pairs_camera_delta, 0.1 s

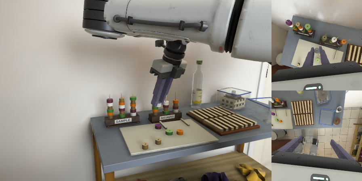R 521 -131 639, 1 96 26, 99 -4 13, 128. L 82 41 728, -22 84 50, 76 -17 62, 23. Base. Camera 343, -1 -96 -26

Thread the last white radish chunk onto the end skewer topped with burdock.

R: position x=+0 y=+0 z=+0 | L: position x=+0 y=-32 z=+20 rotation rx=+0.1 ry=+9.2 rz=+2.5 grip=-10
